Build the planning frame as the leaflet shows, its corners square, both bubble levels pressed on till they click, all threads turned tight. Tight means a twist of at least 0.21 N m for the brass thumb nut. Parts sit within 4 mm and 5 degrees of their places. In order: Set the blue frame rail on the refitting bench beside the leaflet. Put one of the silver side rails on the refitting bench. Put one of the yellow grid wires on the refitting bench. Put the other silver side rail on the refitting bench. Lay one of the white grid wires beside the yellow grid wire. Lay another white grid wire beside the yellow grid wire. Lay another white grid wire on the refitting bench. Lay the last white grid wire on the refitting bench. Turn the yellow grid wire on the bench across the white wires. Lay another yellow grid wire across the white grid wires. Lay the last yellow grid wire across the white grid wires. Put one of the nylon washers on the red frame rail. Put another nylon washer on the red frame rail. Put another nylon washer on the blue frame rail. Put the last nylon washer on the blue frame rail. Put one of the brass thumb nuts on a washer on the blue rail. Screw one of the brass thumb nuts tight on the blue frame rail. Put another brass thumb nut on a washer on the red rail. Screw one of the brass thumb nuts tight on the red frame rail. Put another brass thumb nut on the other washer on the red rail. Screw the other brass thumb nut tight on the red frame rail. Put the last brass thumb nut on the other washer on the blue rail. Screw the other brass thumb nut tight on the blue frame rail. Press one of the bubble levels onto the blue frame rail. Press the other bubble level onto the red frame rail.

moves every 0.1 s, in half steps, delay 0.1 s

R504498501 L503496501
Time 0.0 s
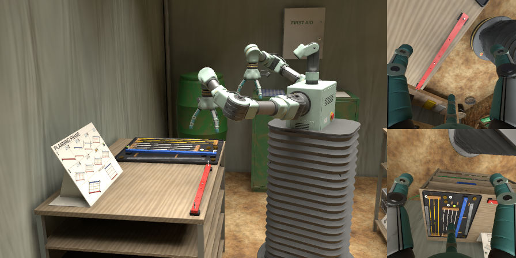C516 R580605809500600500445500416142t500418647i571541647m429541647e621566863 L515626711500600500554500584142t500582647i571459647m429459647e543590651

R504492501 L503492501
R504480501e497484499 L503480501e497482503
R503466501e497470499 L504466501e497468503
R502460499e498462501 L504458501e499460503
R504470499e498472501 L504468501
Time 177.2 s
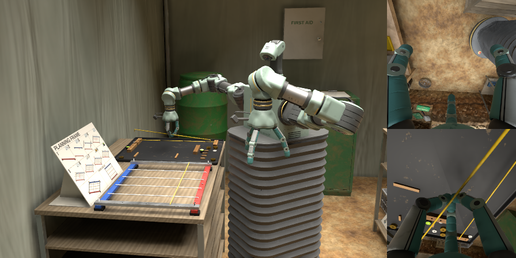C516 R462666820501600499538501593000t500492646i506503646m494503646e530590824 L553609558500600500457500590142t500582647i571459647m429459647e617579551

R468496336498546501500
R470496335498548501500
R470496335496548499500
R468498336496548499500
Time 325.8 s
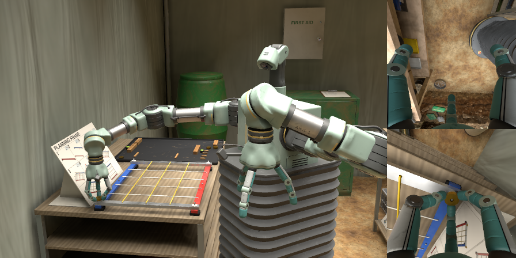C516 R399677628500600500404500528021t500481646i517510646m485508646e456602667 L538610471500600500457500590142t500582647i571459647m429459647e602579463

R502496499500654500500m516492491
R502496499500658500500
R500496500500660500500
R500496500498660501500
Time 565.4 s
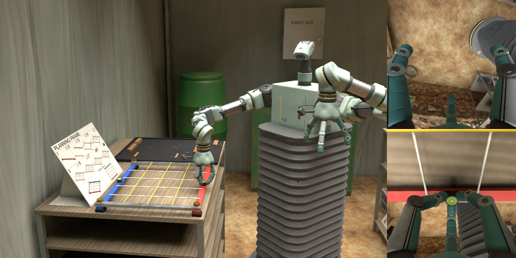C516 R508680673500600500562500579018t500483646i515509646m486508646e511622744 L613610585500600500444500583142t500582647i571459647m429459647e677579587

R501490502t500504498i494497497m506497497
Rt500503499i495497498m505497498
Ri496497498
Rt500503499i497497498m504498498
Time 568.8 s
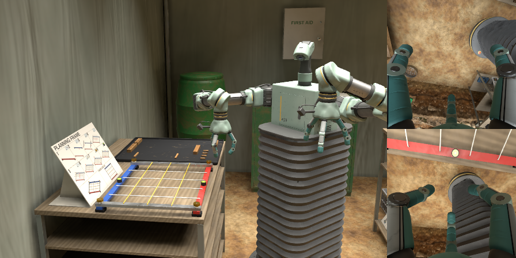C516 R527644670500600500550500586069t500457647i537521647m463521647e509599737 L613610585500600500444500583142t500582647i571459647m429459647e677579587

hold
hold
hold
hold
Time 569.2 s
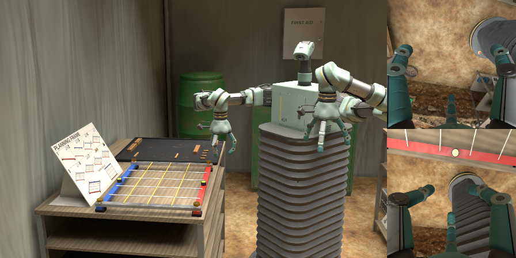C516 R527644670501600500550500586069t500457647i537521647m463521647e509599737 L613610585500600500445500583142t500582647i571459647m429459647e677579587

hold
hold
hold
hold
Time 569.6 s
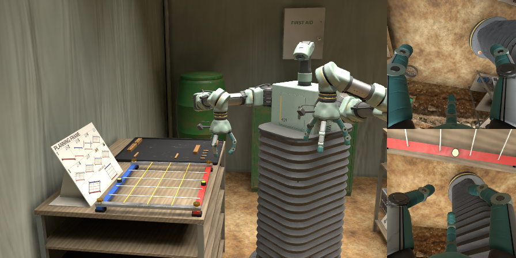C516 R527644670501600500550500586069t500457647i537521647m463521647e509599737 L613610585500600500445500583142t500582647i571459647m429459647e677579587

done
